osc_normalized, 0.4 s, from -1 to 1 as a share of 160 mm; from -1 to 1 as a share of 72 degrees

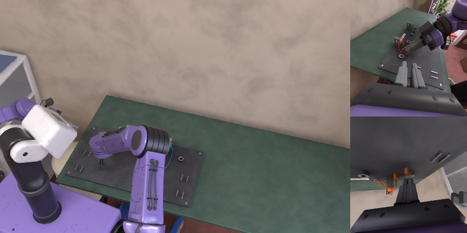R 529 148 47, 60 37 -70, -53 85 0, 3. L 492 265 94, 25 -84 -48, -96 -29 0, 14. Base. Camera -242 -426 1196, 65 23 -73, 37 -93 4

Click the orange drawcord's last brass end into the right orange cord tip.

[-0.004, 0.002, -0.002, -0.007, 0.000, 0.000, 1.00, 0.000, 0.000, 0.000, 0.000, 0.000, 0.000, 0.71, 0.000, 0.000, 0.000]
